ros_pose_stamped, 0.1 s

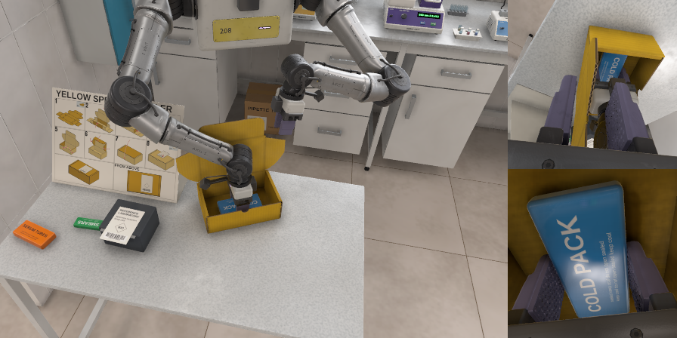R 458 -97 843, 0 0 -100, -100 -6 0, 58. L 369 51 1046, 9 -17 -98, 99 7 8, 30. Base. Camera 1256 -259 1758, -70 18 -69, 22 97 2
right_pose: {position: {x: 0.4580, y: -0.0970, z: 0.8430}, orientation: {x: -0.730, y: 0.684, z: 0.000, w: 0.001}}
right_gripper: {position: 0.0576}
left_pose: {position: {x: 0.3687, y: 0.0514, z: 1.0456}, orientation: {x: 0.682, y: 0.725, z: -0.032, w: 0.090}}
left_gripper: {position: 0.0298}
base: {forward: 0.0000, left: 0.0000, turn_left: 0.000}

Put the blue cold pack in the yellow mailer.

right_pose: {position: {x: 0.4582, y: -0.0979, z: 0.8420}, orientation: {x: -0.729, y: 0.684, z: -0.002, w: 0.002}}
right_gripper: {position: 0.0737}
left_pose: {position: {x: 0.3687, y: 0.0514, z: 1.0455}, orientation: {x: 0.682, y: 0.725, z: -0.032, w: 0.090}}
base: {forward: -0.0001, left: 0.0000, turn_left: 0.000}
